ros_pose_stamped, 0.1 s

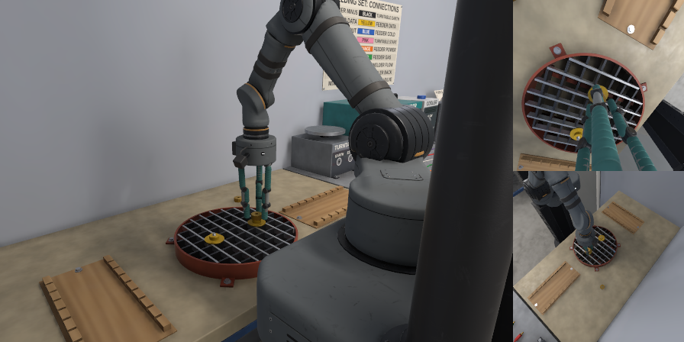R 502 -144 70, 0 0 -100, -40 -92 0, 38. Base. Camera -121 408 440, 71 -63 -30, -67 -75 -1
pose: {position: {x: 0.5018, y: -0.1442, z: 0.0697}, orientation: {x: 0.979, y: -0.203, z: -0.001, w: 0.001}}
gripper: {position: 0.0380}
base: {forward: 0.0000, left: 0.0000, turn_left: 0.000}

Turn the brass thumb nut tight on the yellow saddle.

pose: {position: {x: 0.5023, y: -0.1438, z: 0.0693}, orientation: {x: 0.999, y: 0.035, z: -0.002, w: 0.000}}
base: {forward: 0.0000, left: -0.0002, turn_left: 0.000}
